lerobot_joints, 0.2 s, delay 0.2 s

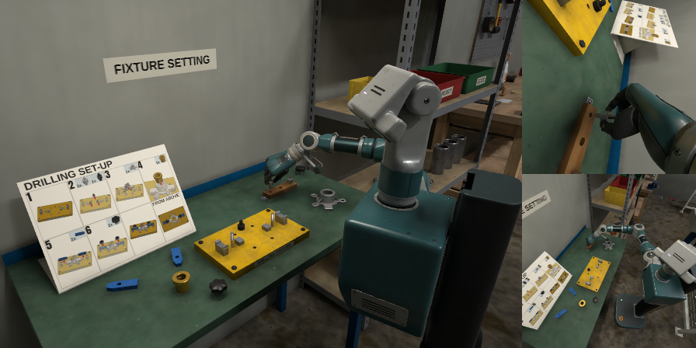R joints 67 82 -69 88 109 -43 -77, 581 -442 66, 49 -25 -83, 47 88 1, 8, tips 16 31 124, 15 64 125, 7 44 65, -10 41 57, -21 40 52. Torso joints 619. Base. Camera -58 656 678, 48 -77 -42, -85 -53 0
{"j1.pos": 66.9, "j2.pos": 81.8, "j3.pos": -68.9, "j4.pos": 88.1, "j5.pos": 108.8, "j6.pos": -43.1, "j7.pos": -77.3, "grip.pos": 8, "thumb_x.pos": 15.5, "thumb_y.pos": 30.8, "thumb_z.pos": 123.9, "index_x.pos": 15.3, "index_y.pos": 63.9, "index_z.pos": 125.1, "middle_x.pos": 6.8, "middle_y.pos": 44.0, "middle_z.pos": 64.7, "ring_x.pos": -9.6, "ring_y.pos": 40.6, "ring_z.pos": 57.2, "little_x.pos": -21.4, "little_y.pos": 40.1, "little_z.pos": 52.1, "t1.pos": 619.4, "forward.pos": 0.0, "left.pos": 0.0, "turn_left.pos": 0.0}

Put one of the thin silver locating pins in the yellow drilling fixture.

{"j1.pos": 67.1, "j2.pos": 81.9, "j3.pos": -68.7, "j4.pos": 88.2, "j5.pos": 108.7, "j6.pos": -43.6, "j7.pos": -77.1, "grip.pos": 0, "thumb_x.pos": 16.5, "thumb_y.pos": 46.5, "thumb_z.pos": 118.8, "index_x.pos": 17.4, "index_y.pos": 47.9, "index_z.pos": 120.0, "middle_x.pos": 6.8, "middle_y.pos": 44.5, "middle_z.pos": 62.7, "ring_x.pos": -10.2, "ring_y.pos": 41.2, "ring_z.pos": 56.4, "little_x.pos": -21.4, "little_y.pos": 41.1, "little_z.pos": 51.0, "t1.pos": 619.4, "forward.pos": 0.0, "left.pos": -0.1, "turn_left.pos": 0.0}
